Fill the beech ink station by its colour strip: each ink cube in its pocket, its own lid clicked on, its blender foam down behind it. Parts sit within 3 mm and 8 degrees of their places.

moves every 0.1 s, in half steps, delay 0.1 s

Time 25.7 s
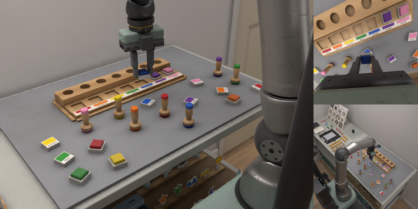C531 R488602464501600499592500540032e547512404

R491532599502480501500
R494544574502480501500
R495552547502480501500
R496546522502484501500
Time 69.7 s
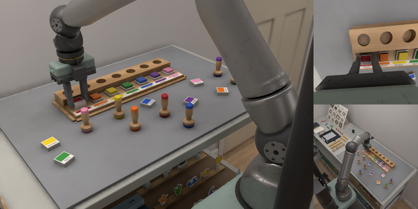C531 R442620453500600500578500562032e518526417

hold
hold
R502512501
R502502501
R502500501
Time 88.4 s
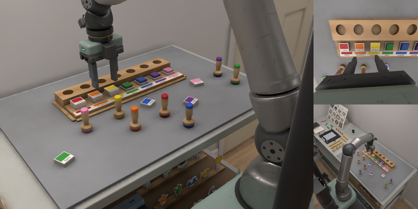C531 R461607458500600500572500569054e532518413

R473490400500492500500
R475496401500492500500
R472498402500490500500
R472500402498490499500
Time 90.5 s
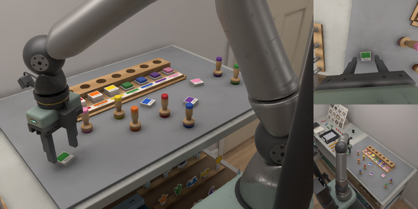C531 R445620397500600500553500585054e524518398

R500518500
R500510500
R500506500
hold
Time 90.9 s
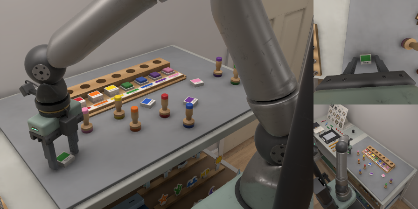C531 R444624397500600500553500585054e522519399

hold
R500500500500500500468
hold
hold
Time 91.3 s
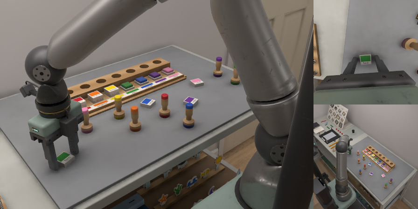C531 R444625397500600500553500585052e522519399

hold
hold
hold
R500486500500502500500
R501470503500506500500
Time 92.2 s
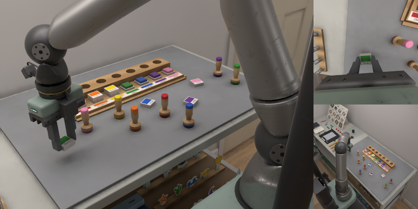C531 R446613401500600500558500582032e527517398

R534460587500508500500
R536474594501508498500
R537486597501508498500
R535494596500508500500
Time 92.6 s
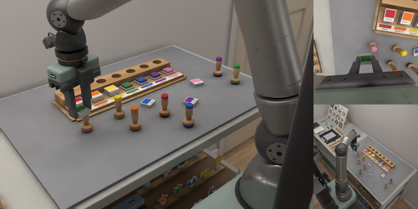C531 R453605421500600500563500578032e535514400

R537496597500510500500
R536498599500510500500
R536500599500508500500
R536502599502508501500
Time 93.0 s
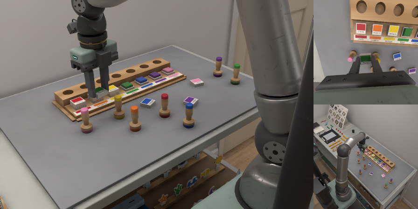C531 R461605442500600499568501573032e537514404

R537504597502508501500
R535506596501508498500
R535510596501510498500
R534518592500510500500
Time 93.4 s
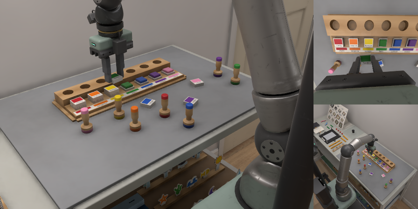C531 R469606464500600500573500569032e536516411

R529526577502508501500
R520532556502508501500
R510534529500508500500
R505532510500506500500
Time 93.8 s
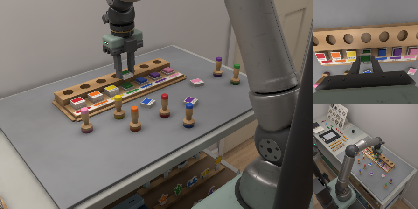C531 R475612479500600500577500564032e534519419

R500524500
R501512498
hold
hold
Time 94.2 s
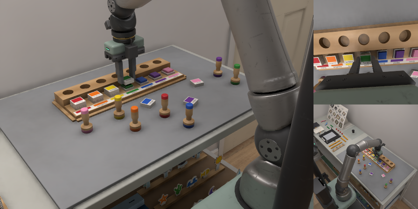C531 R475616479500600500578500562032e533520420

hold
R500506500
R500514500
R500516500
R500514500
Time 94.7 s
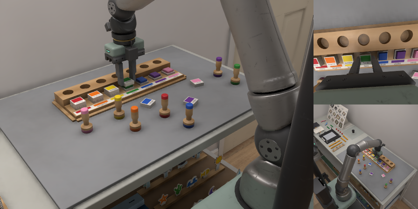C531 R475618479500600500578500562032e532521421

R500516500
R500518500
R500520500
R500524500
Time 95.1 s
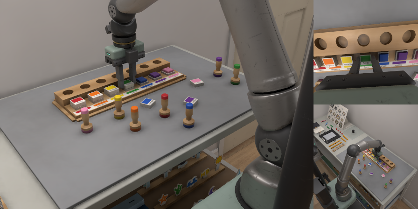C531 R475620479500600500578500562032e532521421

R500524500
R500522500
R500512500
R500502500
R500500500
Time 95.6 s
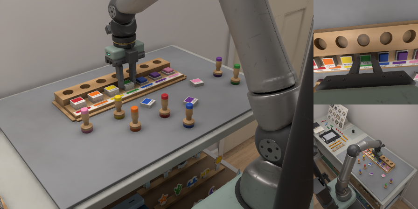C531 R475620479500600500578500562032e532521421

hold
hold
R500500500500500500511
hold
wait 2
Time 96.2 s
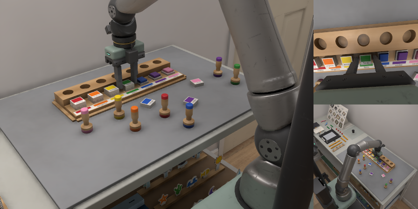C531 R475620479500600500578500562043e532521421

R500494500500496500500
R500480500500490500500
R509470488500484500500
R525470467500478500500
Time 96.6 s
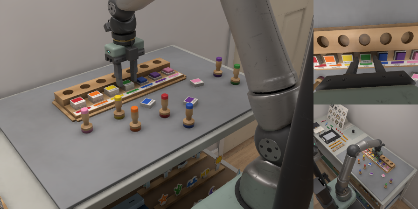C531 R475617479500600500575500566043e533521421

R544478446500476500511
R556488429500476500500
R557500427500476500500
R549508437500476500500
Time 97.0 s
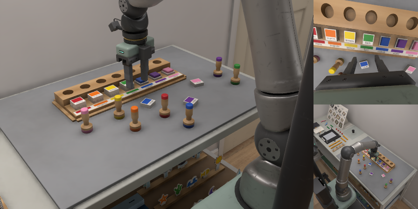C531 R485613466500600500561500579054e542515411

R534518459498478499500
R516524480498482499500
R504526495500488500500
R501518498501494498500
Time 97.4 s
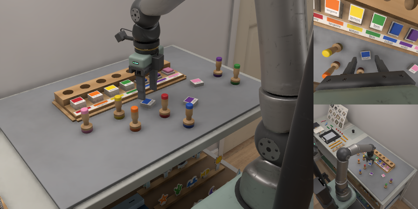C531 R491617459500600500549500587054e548512404

R500510500
R500504500
hold
hold
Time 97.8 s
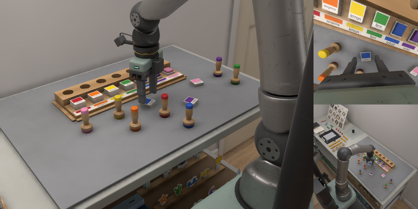C531 R491619458500600500547500588054e547512405

hold
R500512500
R500524500
R500526500
R500518500
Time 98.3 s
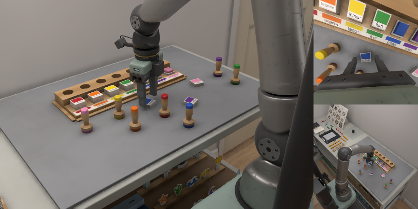C531 R492622458500600500547500588054e546513406

R500512500
hold
R500502500
R500500500500500500468
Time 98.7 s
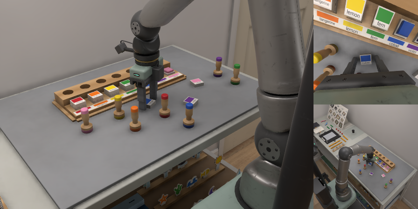C531 R492624458500600500547500588054e545513408

hold
R500500500
hold
hold
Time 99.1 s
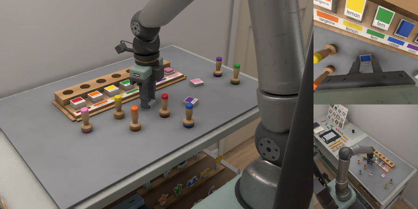C531 R492625459500600500547500588032e545513408

hold
R500488500500506500500
R499472502500512500500
R498454510499516502500
R495446524500518500500
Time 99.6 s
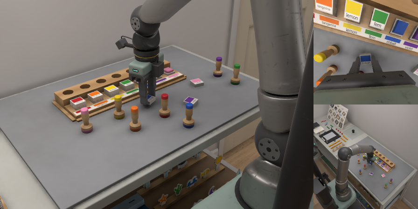C531 R491620459500600500553500585032e546513406

R492448550500520500500
R486460574500520500500
R484480590500520500500
R483496592500518500500
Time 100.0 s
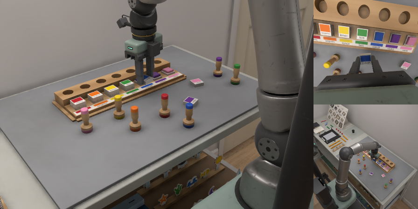C531 R489610471500600500565500576032e545513409

R485508582500520500500
R487514563500520500500
R491522535502516501500
R498526512502512501500
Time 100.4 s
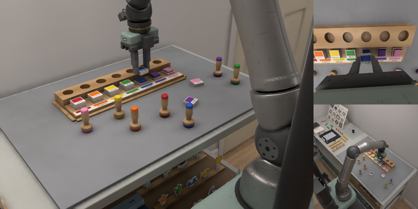C531 R486612487500600499575500566032e538519421

R500520500502508501500
R501512498
R500504500500500500500
R500502500
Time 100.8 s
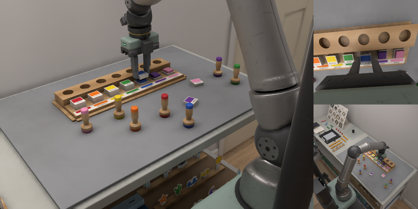C531 R486616488500600500578500562032e536520422

hold
hold
R500506500
R501512498
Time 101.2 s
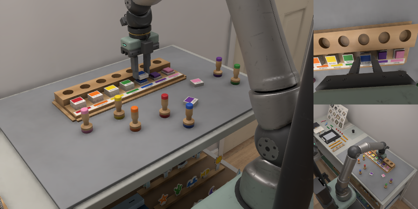C531 R486616488500600500578500562032e536520423

R501514498
R500514500
R500516500
R500518500
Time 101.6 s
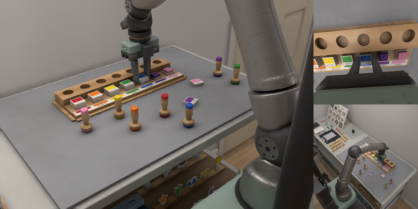C531 R486619488500600500578500562032e536521423

R500522500
R500524500
R500524500
R500522500
R500512500
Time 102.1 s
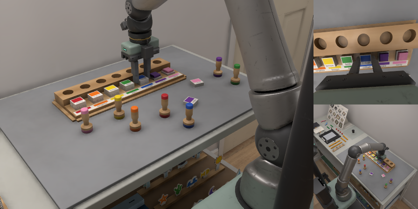C531 R486620488500600501578500562032e535521424

R500502500
R500500500
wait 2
R500500500500500500511
hold
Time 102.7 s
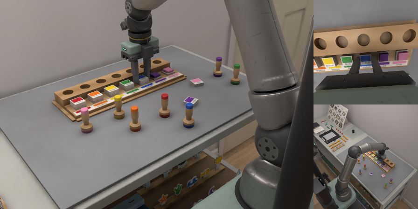C531 R486620488500600500578500562032e535521423

hold
hold
R500494500500498500500
R500480500500494500500
